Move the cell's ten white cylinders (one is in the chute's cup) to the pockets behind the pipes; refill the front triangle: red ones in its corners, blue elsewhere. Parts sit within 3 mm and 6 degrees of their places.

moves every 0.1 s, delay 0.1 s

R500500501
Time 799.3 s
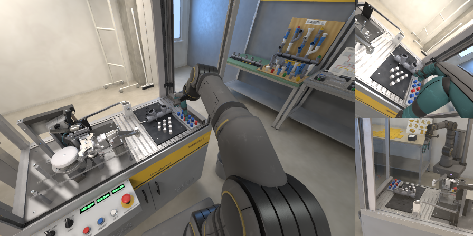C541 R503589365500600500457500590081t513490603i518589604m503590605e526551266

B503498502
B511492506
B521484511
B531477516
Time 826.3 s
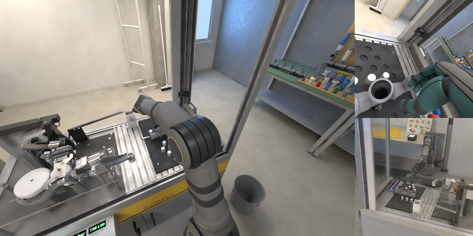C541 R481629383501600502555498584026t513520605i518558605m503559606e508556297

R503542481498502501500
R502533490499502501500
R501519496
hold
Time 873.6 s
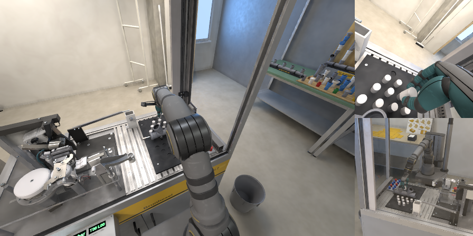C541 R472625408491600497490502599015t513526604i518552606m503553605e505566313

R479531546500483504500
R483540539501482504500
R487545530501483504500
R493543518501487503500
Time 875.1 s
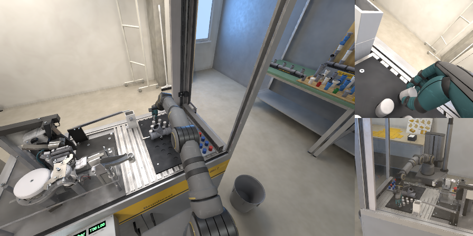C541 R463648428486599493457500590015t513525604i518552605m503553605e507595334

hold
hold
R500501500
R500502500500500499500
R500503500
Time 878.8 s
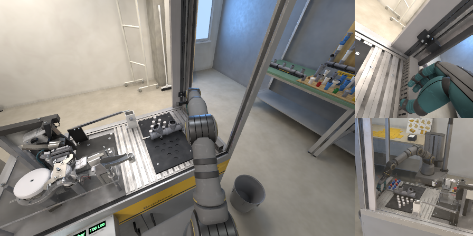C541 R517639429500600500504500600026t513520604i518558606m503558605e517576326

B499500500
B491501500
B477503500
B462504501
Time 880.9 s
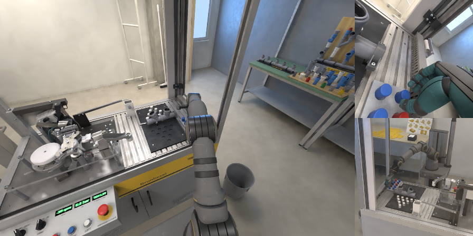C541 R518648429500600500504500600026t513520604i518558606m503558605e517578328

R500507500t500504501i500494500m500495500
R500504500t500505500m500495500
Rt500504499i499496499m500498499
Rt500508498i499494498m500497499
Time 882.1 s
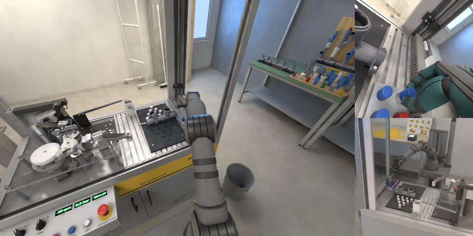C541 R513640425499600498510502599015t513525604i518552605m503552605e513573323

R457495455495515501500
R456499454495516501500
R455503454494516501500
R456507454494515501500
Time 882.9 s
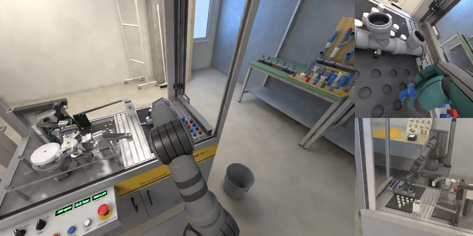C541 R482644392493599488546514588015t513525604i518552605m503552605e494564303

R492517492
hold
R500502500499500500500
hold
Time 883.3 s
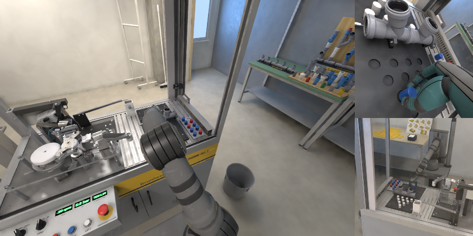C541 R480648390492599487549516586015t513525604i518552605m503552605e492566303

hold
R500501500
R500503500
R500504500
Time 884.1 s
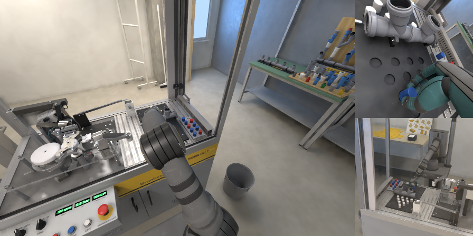C541 R480650390492599486549516586015t513525604i518552605m503552605e491566304

R501502500501500499500
R499503498506500496500
R498503497510500493500t501505499i500497499
R498502496511500494500t500502500i500499500
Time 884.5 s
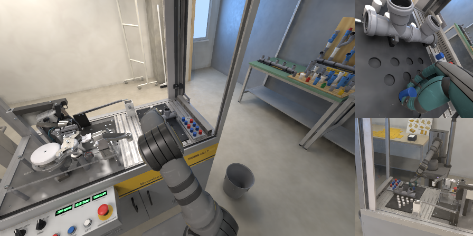C541 R480651390498600494549506587015t513525604i518553605m503552605e489567302

R499500497508500496500t500499500i500501500m500501500
R499499499504500498500t500499500i500501500m500502500
Rt500498500i500502500m500503500
Rt500497500i500503500m500503500
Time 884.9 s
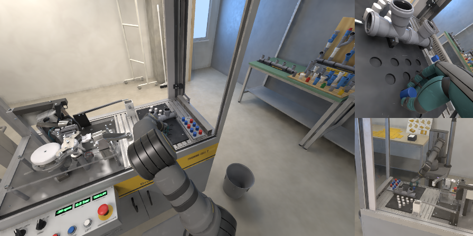C541 R479651389500600500550500587019t513523605i518555605m503555605e486567298

Rt500496500i500504500m500503500
Rt500497500m500503500
R501498501
R502490501i500501500
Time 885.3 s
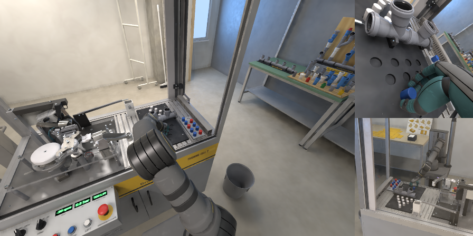C541 R479651389500600499550500587026t512520605i518558605m503558605e486567298

R505481504500498500500m500501501
R519477514500493500500
R535479526500488500500
R547484535500485500500
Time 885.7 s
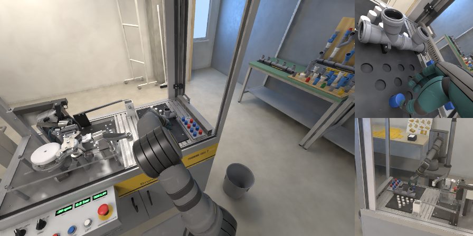C541 R486644394500600499543500590027t512520605i518558605m503559606e492564300

R551489538500484500500
R553494539500484501500
R553497538500484501500
R553500538501484501500
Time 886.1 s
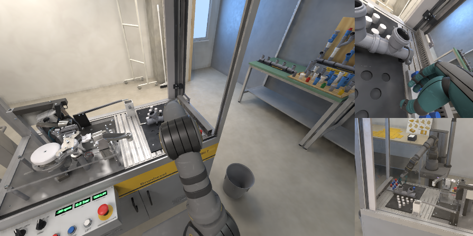C541 R507641410500600499521501598027t512520605i518558605m503559606e505564310

R550502537501484500500
R540508530501487500500
R528511521500490501500
R514509511
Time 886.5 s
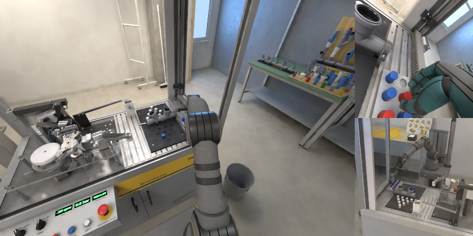C541 R520643420501600499506501600027t512520605i518558605m503559606e518569320

hold
hold
R500500500501500500500
R500500500
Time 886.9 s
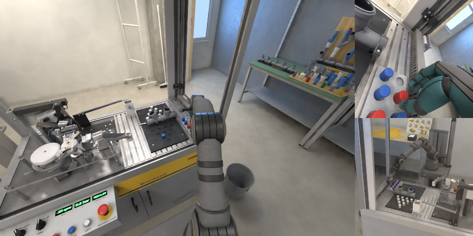C541 R522644421500600500504500600027t512520605i518558605m503559606e520570321

hold
R500501500
R500508500
R500514500
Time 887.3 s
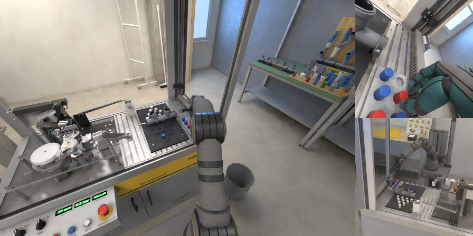C541 R521646421500600500504500600027t512520605i518558605m503559606e520570321

R499515500
R500511500t500504500i500497500m500496500
R500507500t500506500i500495500m500494500
R500505500t500504500i500497500m500497500
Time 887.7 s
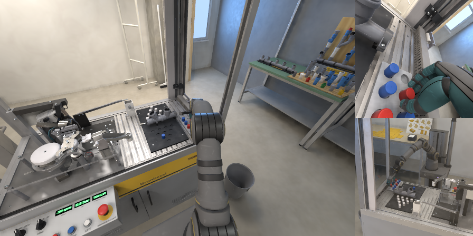C541 R521649421500600500504500600021t512523605i518556605m503555606e520572322

Rt501505499i500497499m500498499
R500501500t501508498i500495499m500497499
hold
R500499500t500505499
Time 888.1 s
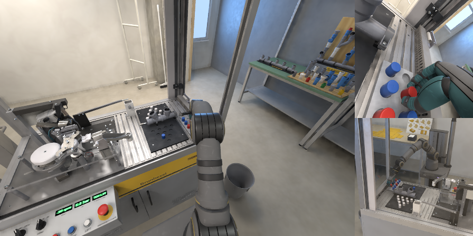C541 R521650421500600500504500600015t513526604i518554605m503553605e520572323

R500492500
R500484500
R496473496499502500500
R490469490498504500500t501506499i500496499
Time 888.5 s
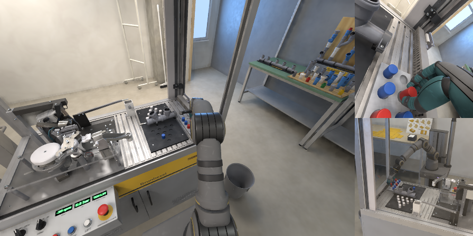C541 R520644420500600500506500600015t512526604i518553605m503553605e519570321

R479474477497509501500
R469485465496512501500t501507498m501498499
R461494457495515501500i499495498
R459500455495516501500
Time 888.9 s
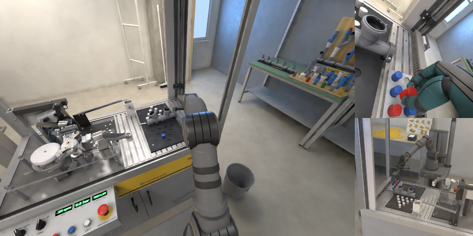C541 R509638407498600495521505598014t513526604i518553605m504553605e511563311

R459504455494516501500
R460507456494516502500
R461512457494516501500
R464517460495515501500
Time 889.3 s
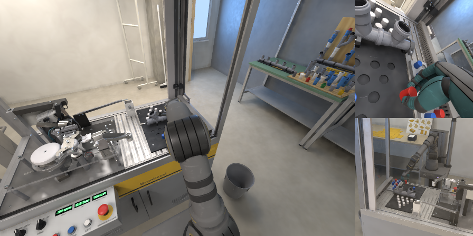C541 R494641390494599489540512591014t513526604i518553605m504553605e503559301

R474521471496512501500
R485521483497508501500
R494515493498504500500
R498507497
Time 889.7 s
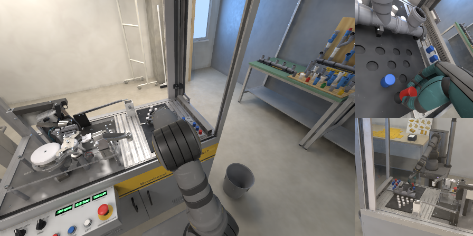C541 R488648384492599487549515586014t513526604i518553605m504553605e499560299

hold
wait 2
R500502501499500500500
R500504500
R500505500
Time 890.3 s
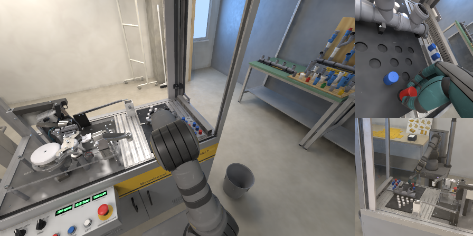C541 R488649384493599486549516586014t513526604i518553605m504553605e498561300

R500504500
R501502502
R502501503
R502501502
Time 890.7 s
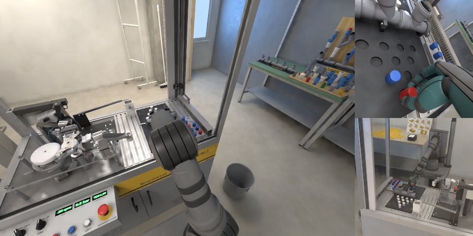C541 R488650384493599486549516586014t513526604i518553605m504553605e498561301

R501502501501500499500
R499503498506500496500
R498503497511500493500t501505499i500497500
R498501497511500494500t500502500i500499500m500499500
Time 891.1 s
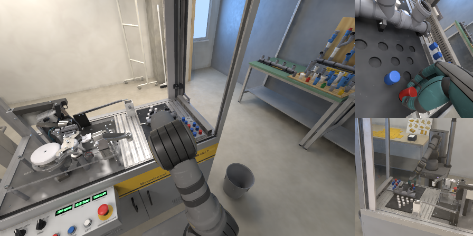C541 R488651384496599490549511586015t513526604i518553605m504553605e495561298

R499500498508500496500t500499500i500501500m500501500
R500500499t500499500m500502500
Rt500498500i500502500m500502500
Rt500498500i500503500m500503500
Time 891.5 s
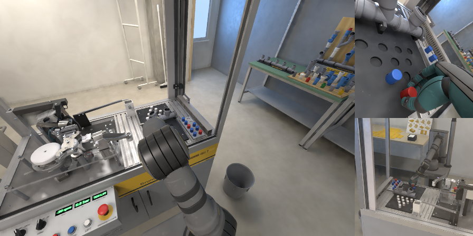C541 R488651383500600499550500587018t513524605i518554605m504554605e493561296

Rt500497500i500503500m500503500
Rt500497500m500503500
R500498501
R500491501i500501500
R503482503500499500500m500501500
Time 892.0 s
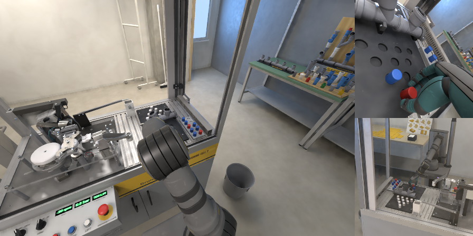C541 R488650384500600499550500587025t512521605i518558605m504558605e493561295

R516477512500494500500
R530478523500488500500
R542483532500485500500
R546488536500484500500
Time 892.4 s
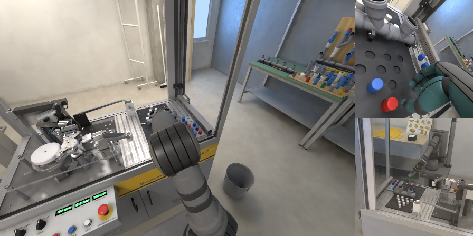C541 R497643390501600499539501592025t512521605i518558605m504559605e501558298

R548493538501483501500
R549497538501483501500
R549500537501483501500
R546502535500484500500
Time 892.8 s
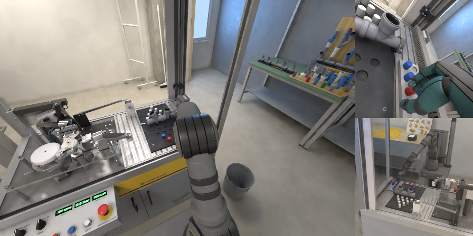C541 R514641404500600499518500598026t512521605i518558605m504559605e513560308

R536507528500487500500
R524511520501491501500
R512509510501495501500
hold
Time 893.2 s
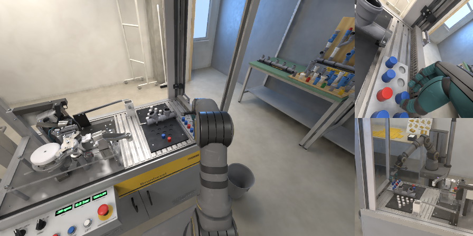C541 R525644413500600500505500600026t512521605i518558605m504559605e522565315

hold
hold
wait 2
R500508500
R500515501
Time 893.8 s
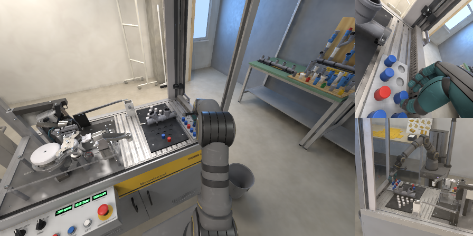C541 R525646413500600500505500600026t512521605i518558605m504559605e523565316

R500516501
R500511500t500503500i500498500m500498500
R500507500t500505500i500496500m500495500
R500505500i500496500
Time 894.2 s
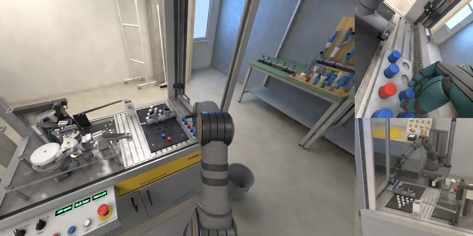C541 R525650413500600500505500600021t512523605i518557605m504557605e523566317

Rt500501500i500499500m499500500
Rt501505499i500497500m500499500
Rt501507498i500497499m500499499
R500499500t501507498i500496499m500498499
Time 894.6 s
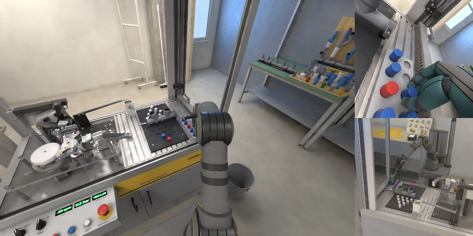C541 R525650413500600500505500600016t513526604i518554605m503554605e523567318

R500492500t500505499
R499483500
R494473497499502500500
R486469493498505500500
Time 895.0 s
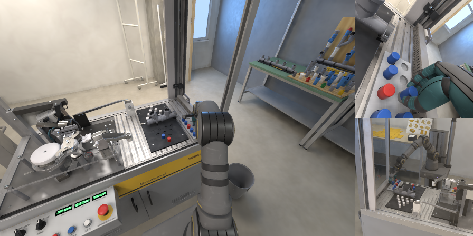C541 R524645412500600500505500600015t512527604i518554605m503554605e522565315

R471475486496511501500t501505499m500498500
R457487478495516501500i499496499
R447499474494519502500t501506499
R446507473494520502500i500495499
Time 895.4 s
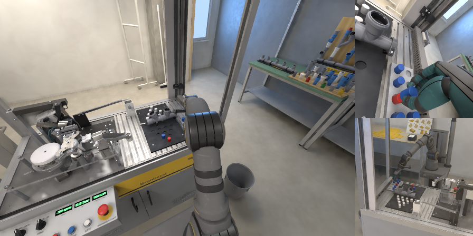C541 R508639404497600494526507596015t513527604i517554605m503554605e512561309

R447513474493520501500
R450518475493519501500
R461520480495515501500
R475520487497511501500
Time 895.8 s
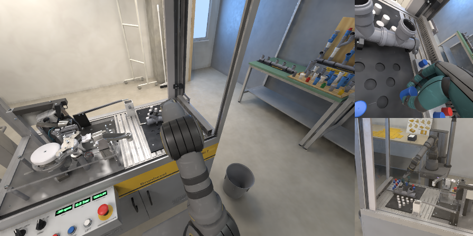C541 R491646395493599487546514588015t513527605i518554605m503554605e500563307

R489513494498506501500
R496506498
hold
hold
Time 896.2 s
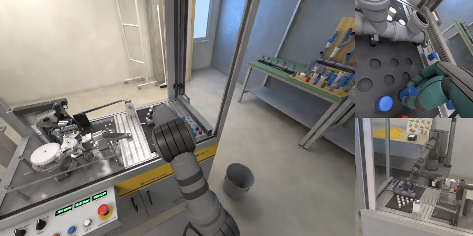C541 R489648394492599486549516586015t513527605i518554605m503554605e498565307

R500502500500500499500
R499504500500500497500
R499505500
hold
R501502501
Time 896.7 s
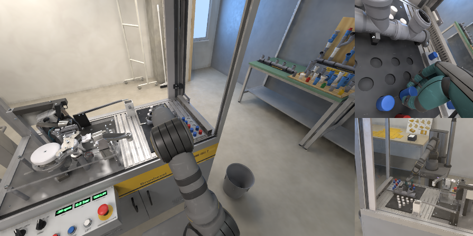C541 R488650394495599486550514586015t513527605i518554605m503554605e496566307

R502501503
R502502503
R501502501501500500500
R500503498506500497500
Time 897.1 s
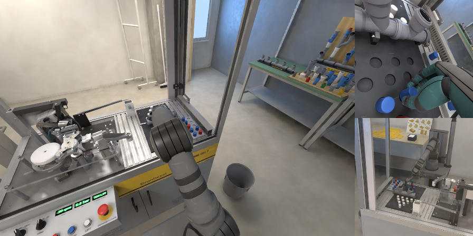C541 R489651395495599487550514586015t513526605i518553605m503553605e496566308

R499503496511500494500t501505498i499497499
R498501496511499493500t500502500i500499500m500499500
R498500498508499495500t500499500i500501500m500501500
Rt500499500i500501500m500502500
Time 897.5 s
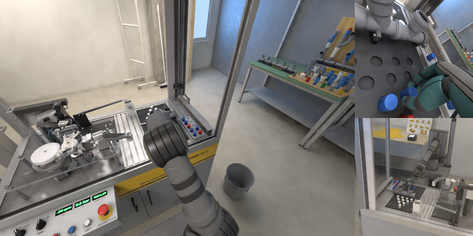C541 R488651394502600499549500587016t512525605i518554605m503554605e491566303

R500500500t500498500i500502500m500503500
Rt500498500i500503500m500503500
Rt500496500i500504500m500504500
Rt500496500m500502500
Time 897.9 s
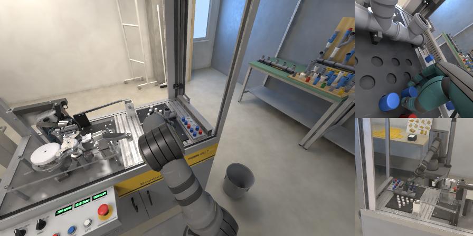C541 R488651394502600500549499587021t512524605i518556605m503557605e491566303

hold
R501496501
R501488501
R508481503499498498500
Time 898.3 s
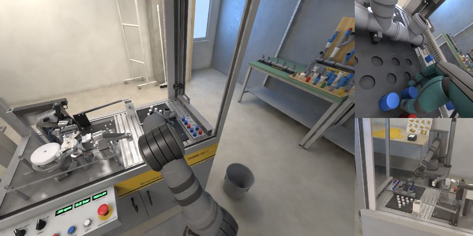C541 R488650394502600500549499587026t512520605i518559605m503558605e492565302

R521477506498493494500
R534480511497488491500
R543485514496485490500
R548491515496485489500
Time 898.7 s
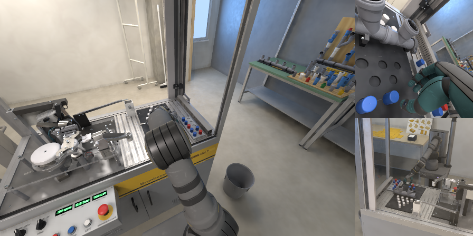C541 R497643396510599498540498592026t512520605i518559605m503558605e498562303

R549496515496485489500
R549499515496485489500
R548502515496485489500
R542505513497487490500
